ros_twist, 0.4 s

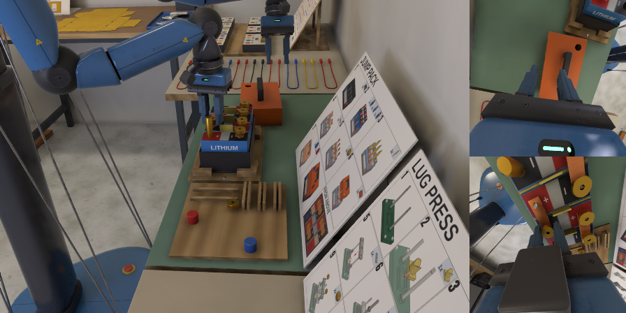R 450 -73 117, 0 0 -100, 95 -31 0, 25. L 636 218 160, -2 -41 -91, -100 4 0, 40. Base. Camera 513 -1028 570, -1 86 -51, 100 -1 -4

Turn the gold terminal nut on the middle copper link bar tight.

right_twist: {linear: {x: 0.000, y: 0.000, z: -0.003}, angular: {x: 0.00, y: -0.02, z: -2.04}}
right_gripper: {position: 0.012}
left_twist: {linear: {x: 0.000, y: 0.000, z: 0.000}, angular: {x: 0.00, y: 0.00, z: 0.00}}
left_gripper: {position: 0.040}
cmd_vel: {linear: {x: 0.000, y: 0.000}, angular: {z: 0.000}}
